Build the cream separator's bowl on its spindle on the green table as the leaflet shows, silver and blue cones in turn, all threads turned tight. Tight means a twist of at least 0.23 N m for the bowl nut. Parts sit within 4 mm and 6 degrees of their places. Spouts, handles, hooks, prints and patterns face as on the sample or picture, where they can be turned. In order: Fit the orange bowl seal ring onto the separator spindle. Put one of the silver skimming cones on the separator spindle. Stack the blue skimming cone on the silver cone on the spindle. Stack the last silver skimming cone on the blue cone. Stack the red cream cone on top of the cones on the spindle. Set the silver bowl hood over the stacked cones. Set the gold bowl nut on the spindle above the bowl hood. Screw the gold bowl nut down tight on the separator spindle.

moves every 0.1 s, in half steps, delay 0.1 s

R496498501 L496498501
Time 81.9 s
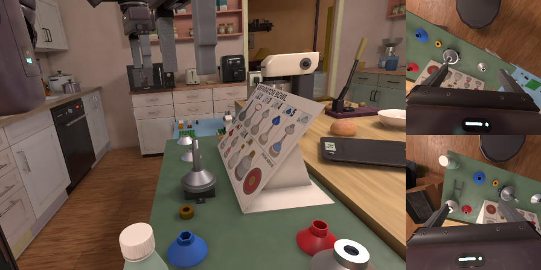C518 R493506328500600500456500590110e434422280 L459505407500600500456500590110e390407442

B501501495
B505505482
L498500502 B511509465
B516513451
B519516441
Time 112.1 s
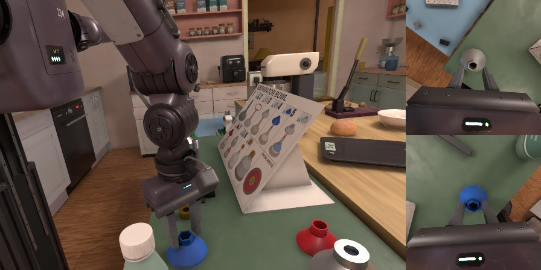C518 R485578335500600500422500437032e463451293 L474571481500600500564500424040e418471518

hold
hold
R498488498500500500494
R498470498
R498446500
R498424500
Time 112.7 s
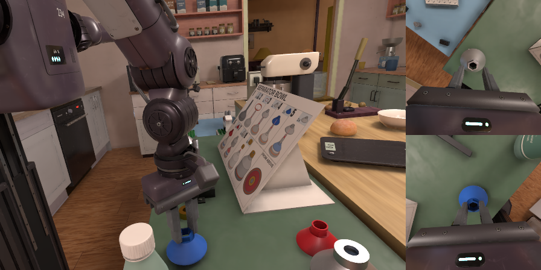C518 R485576335500600500422500437024e461449292 L474571481500600500564500424040e418471518

R498410502
R499406504e455466477
R499404506e457480473
R499404508e463476484
R499404508
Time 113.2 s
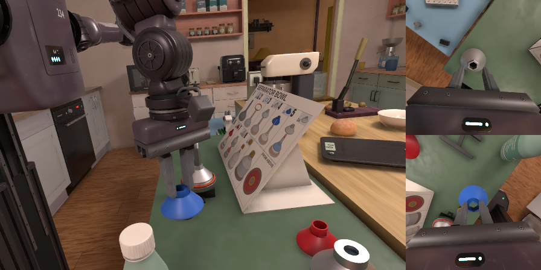C518 R485552336500600500422500437024e449439286 L474571481500600500564500424040e418471518

R500404510
R498406511
R498410511
R499424508500500500500
R499444504
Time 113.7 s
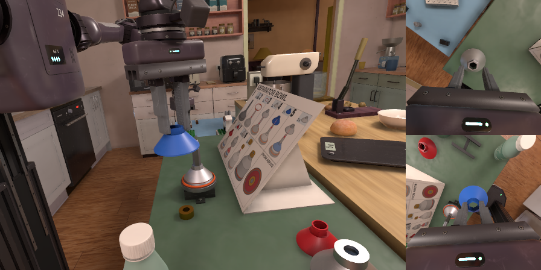C518 R485526339500600500422500437024e438430285 L474571481500600500564500424040e418471518

R500466502
hold
hold
hold
hold
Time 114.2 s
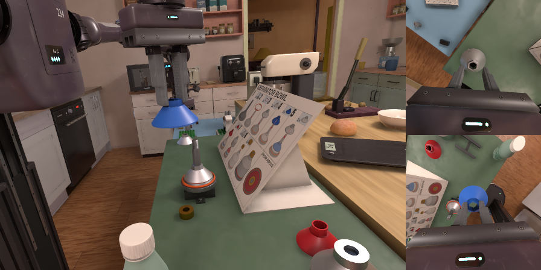C518 R486518340500600500422500437024e436427286 L474571481500600500564500424040e418471518

hold
hold
L499498494 B501500502
L501498486500502500500 B502502506
L504500477500504500500 B504504511
L506500473500506500500 B506505514
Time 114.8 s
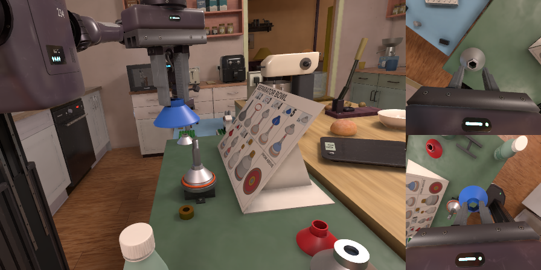C518 R487518341500600500423500436024e437427287 L474571480500600500565500424040e418471518

L507500468500508500500 B507505517
L509500464500508500500 B507506519
L509498458500508500500 B508507520
L507496459500508500500 B508507520
R496498498 L506498463500508500500 B507506519
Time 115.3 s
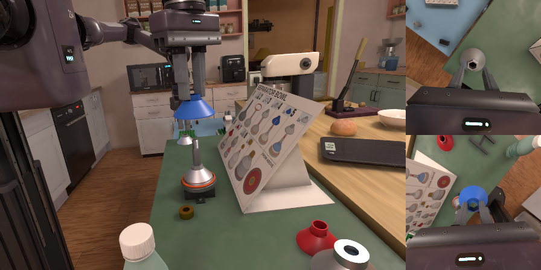C518 R494518352500600500428500431024e447427294 L474571481500600500564500423040e421470521

L507500467500506498500 B507505517
L506498470500506498500 B506504514
L503498476 B504504511
L501498486500502500500 B502502507
L498498494
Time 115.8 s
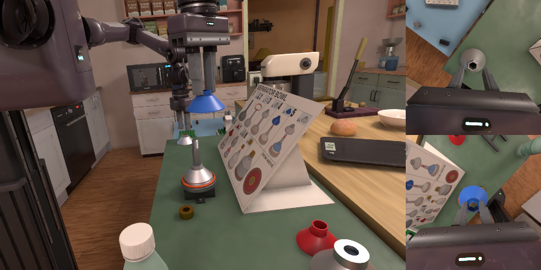C518 R498518361500600500432500427024e455427301 L474571481500600500565500424040e423469524

hold
hold
hold
hold
hold
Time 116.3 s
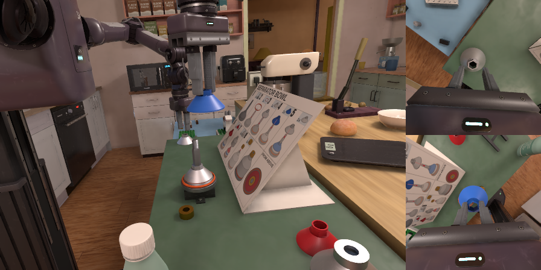C518 R498518361500600500432500427024e456427302 L473571481500600500565500424040e423469524

hold
hold
hold
R498500498
R498506500e504506504 Le502504500
R498514500e504516504 L498496500e498510500
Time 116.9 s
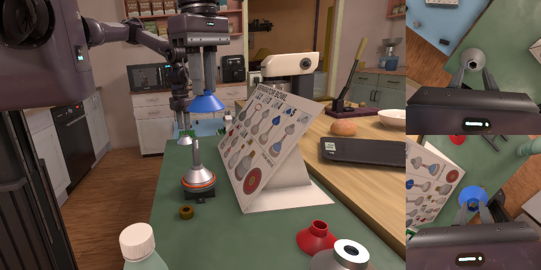C518 R498518361500600500432500427024e456427302 L473571481500600500565500424040e423469524

R498522498e502524504 Le496516500
R498528498e502528504 Le496518500
R498532500e502532504 Le496522500
R498534500e504536504 Le496524500
R498536498e504538502 Le496526500
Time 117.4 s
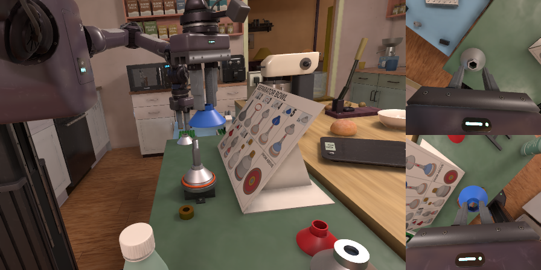C518 R498526361500600500432500427024e456434302 L473571481500600500565500424040e421474525

R498536498e502538502 Le496526500
R496534498e502536504 L498500498e496524498
R496530500e502532504 Le498522498
R498524500e504526504 Le500518498
R498520500e504520504 Le500514498
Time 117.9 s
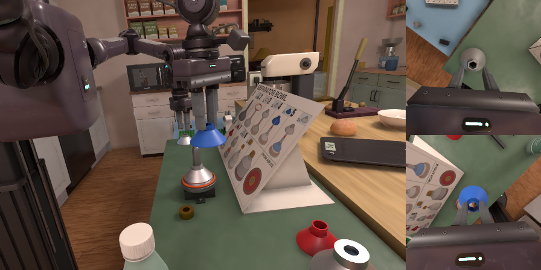C518 R498535361500600500432500427024e456444302 L473571481501600500565500424040e419480525

R498512498e504512504 L500500500
R498504498
hold
hold
R496500502
R491496518500504500500
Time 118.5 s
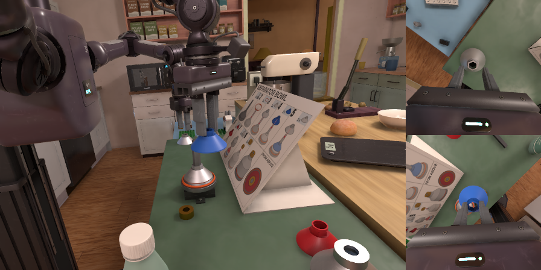C518 R498538361500600500432500427024e456447302 L474571481500600500565500424040e418482525

R483492539500510500500
R476488563500516500500e527494537
R469486581500520500500e540500545
R467496585500522500500e546502550
R471508575502522500500e550510548
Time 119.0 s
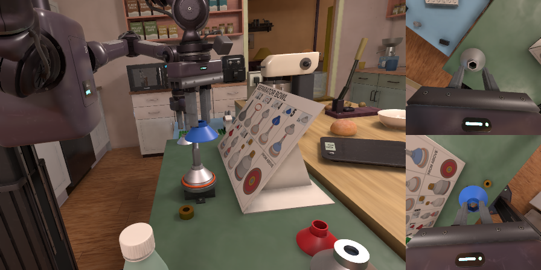C518 R494535374500600500424500435024e461445309 L474571481500600500565500424040e418483525

R484520545502516500500e539516531
R492526512502508500500
R498518498
hold
R498500498500500500500
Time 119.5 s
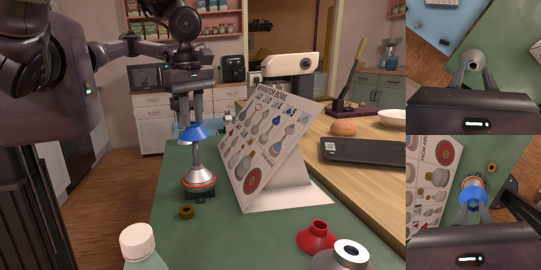C518 R490540385500600500417500445024e469448316 L474571481500600500565500424040e418483525

hold
R498502498 L498500500
R498516498 L496510500
R498532498e524524507 L496520500500502500500
R498544498e534538505 L498526500
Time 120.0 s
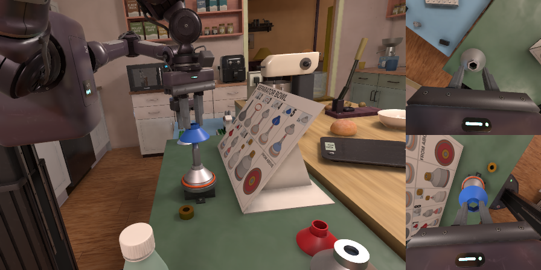C518 R490542385500600500417500445024e470448316 L473572481500600500565500424040e418483525

R500550498e530534507 L500526500500502500500
R500552498e524526511 L498520498
R498552498e522524513 L498514498
R496552498
R496548500
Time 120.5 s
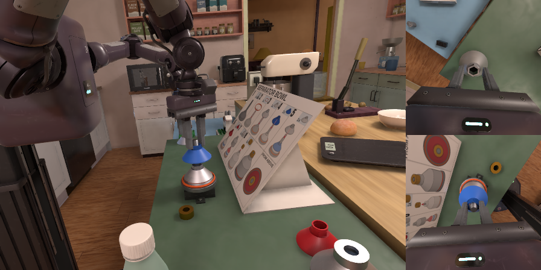C518 R490556385500600500417500445024e477456318 L473578481500600500563500423040e419485525

R498538498
R498524498 L498500498
R498510498
R498502498
hold
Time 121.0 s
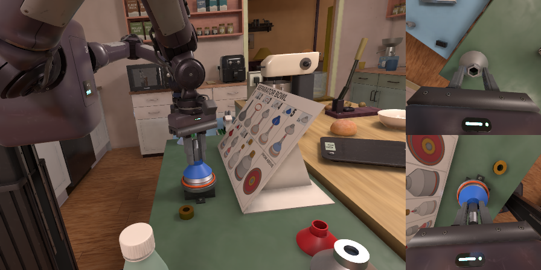C518 R490565385500600500417500445024e480460320 L473579481500600500563500423040e419485525

hold
R498500498500500500518 L498498500500500500480
hold
hold
hold
hold
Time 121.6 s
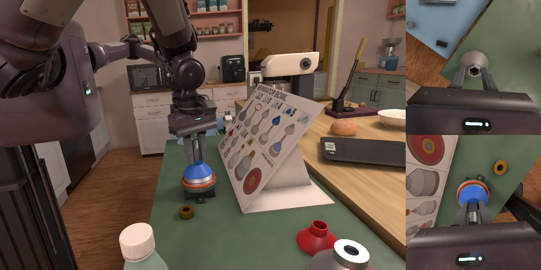C518 R490565385500600500417500445028e480460320 L473579481500600500563500423029e419485525

hold
R498488500 L500486496
R498468500 L500466490500498500494
R500442498 L503448472500494500500e517462485
R500418496 L508436442500492500500e537436471
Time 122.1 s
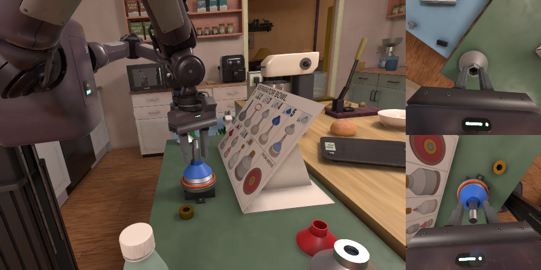C518 R490562386500600500417500445042e479458319 L473576481500600500564500423024e419484525

R507408486 L511434420502490500500e553436460
R521412469 L515438407500490500500e558438448
R536440449 L516444403500490500500e558440442
R547478430 L515446405500488500500e554448438
R555510422 L515446405498488500500e546444432
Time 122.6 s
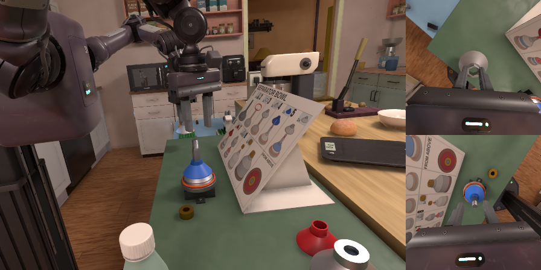C518 R494540379500600500417500445042e469452311 L477559460500600500571500429024e432467513

R557526420 L515446405498488500500e541448428
R557532422 L515444405500488500500
R555534422e493512484 L515446405500488500500e535462425
R557534426 L515448405498488500500e525456419
R559532430 L515450405498488500500e525466419
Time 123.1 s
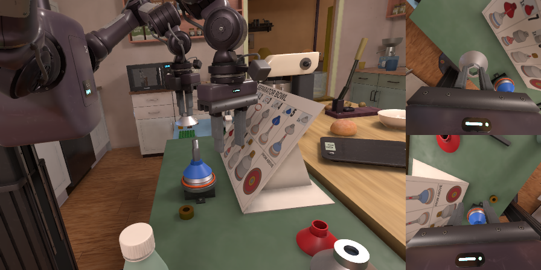C518 R511547358499600500417500445042e466457301 L482544434500600501578500438024e443454494

R566532434 L514456403500488500500e529480417
R574532441 L514466401500490500500e529490413
R578534451 L516476397498490500500e529496409
R583534463 L516486397498488500500e524500403
R579538473 L514500401500488498500e514498399
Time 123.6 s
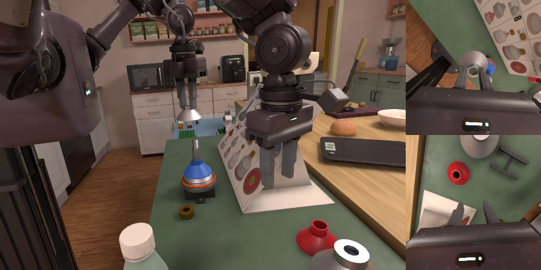C518 R530557340499600500417500445042e470461302 L486534406499600500585501447024e450448470

R563548480 L513514407500488498500e510506404
R540550489 L509524432498490498500e513518429
R516542497 L503532468498494500500
R500524504 L498526496
hold
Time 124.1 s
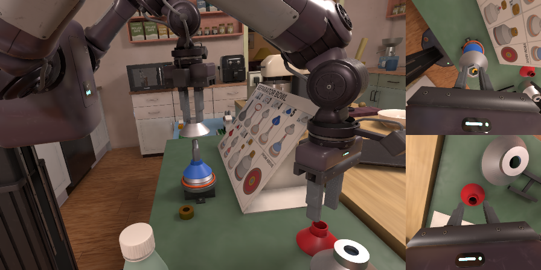C518 R545569334499600500417500445042e480468311 L490539385499600501589501455024e453450450

hold
hold
hold
hold
hold
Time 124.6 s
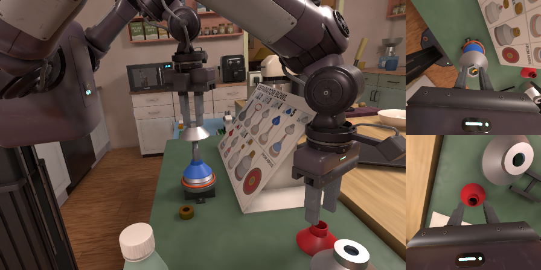C518 R545570335500600500417500445042e480468310 L490540385500600500590500455024e454451450

R496498504 L496500506
hold
hold
R498498502 L498498502
hold
R498500502500502500500 L498500502
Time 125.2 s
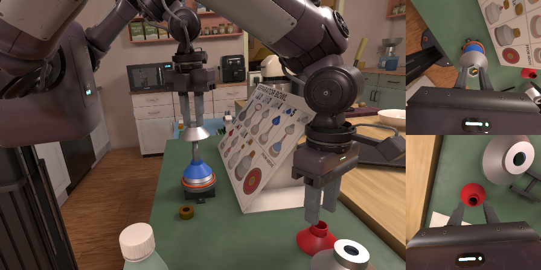C518 R545571335500600500417500445042e480468310 L490540385499600500589501455024e454451450

R496508502500506500500 L498512500
R496518500500510500500 L496528500500500498500
R498524500500510500500 L496540502
R500524500 L498546502
R500520502500502498500 L498546500
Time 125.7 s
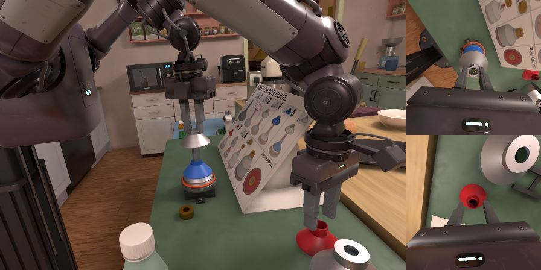C518 R545574335500600500414500450042e481471311 L490546385500600500590500455024e456454450

R498514502 L496546500
L496544502
R496500500 L496540502
L496530502
L498520502
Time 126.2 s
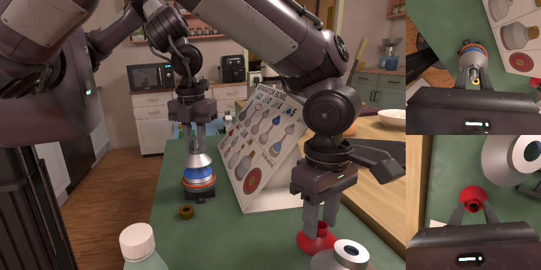C518 R545578335500600500413500451042e482472310 L490559385500600500590500455024e460461449

L498508502
hold
hold
R498496502498500500480 L496498502500500500516
hold
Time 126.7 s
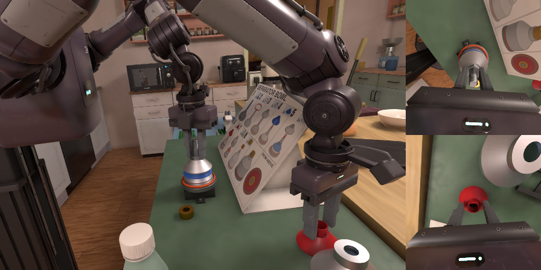C518 R545578335500600500413500451042e482472310 L490562385500600500590500455024e461462449

hold
hold
R496498500
hold
R496488502 L498488502
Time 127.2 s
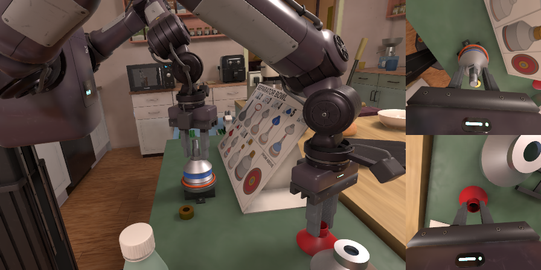C518 R545578335500600500413500451026e482472311 L490561385500600500590500455040e461462449

R492468502500500500493 L498470502e490482496
R474448509500500500504 L496446504e484468503
R445436518 L494422510e478460511
R425434527500498500500 L493420532
R415440533 L492436562
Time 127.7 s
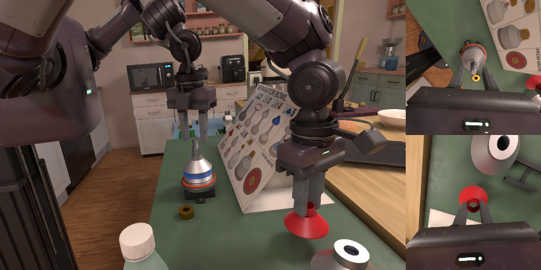C518 R538567337501600500413500450026e477467307 L490548387500600500589500455040e457455451

R416446543500498502500 L491462586
R422446553500496502500 L492488598
R428446559 L492506602e479496579
R432446565500498502500 L490512600e475498575
R437446570500498502500 L488512599e473500573
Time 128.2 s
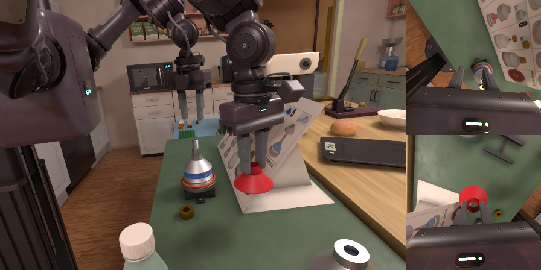C518 R517552351500600500414500448026e467460300 L488543411500600500589500455040e451450471

R441444574 L488512599
R443446576500496500500 L490512600
R443446576 L490512600
R443448574500498502500e505472538 L489512594
R441450576500498502500e507474540 L491510588
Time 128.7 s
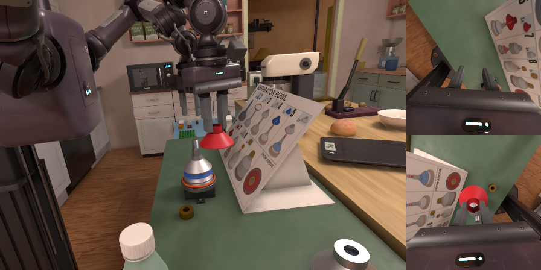C518 R501537371501600500416500446026e465451306 L485546438500600500589500455040e441451492

R447474570500496500500 L493508570
R456510558 L494506548
R469534537502498502500 L495502526
R487538515 L498500510
R496528500
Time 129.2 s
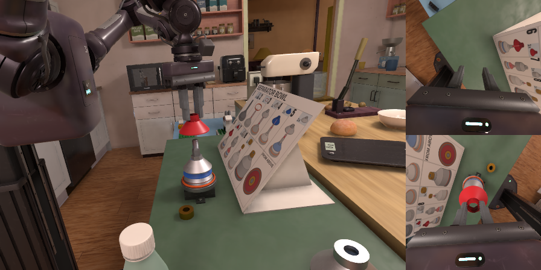C518 R490537386500600499417499444026e468447316 L484548453500600500589500455040e434454503

hold
R498500498
hold
hold
hold
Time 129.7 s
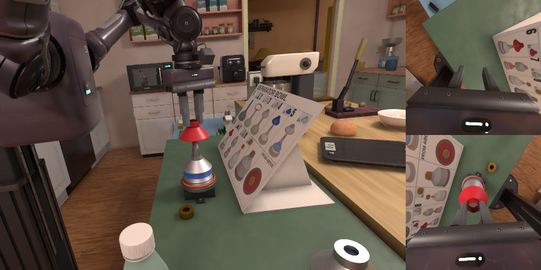C518 R490540386500600500417500444026e470448316 L484548453500600500589500455040e434454503

hold
R500500498 L498498496
hold
R498498498
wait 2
R498516500
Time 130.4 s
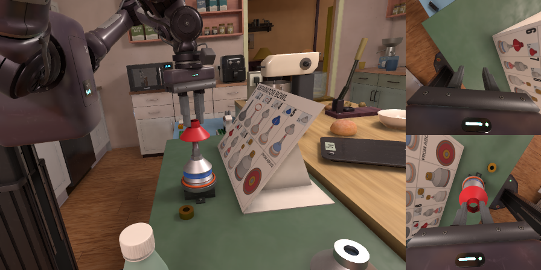C518 R490540386500600500417500444026e470448316 L484548452500600500589500455040e434453503

R496534500
R496544498
R498548498
R498550500e524524511
R498546498e524526511 Le502496494
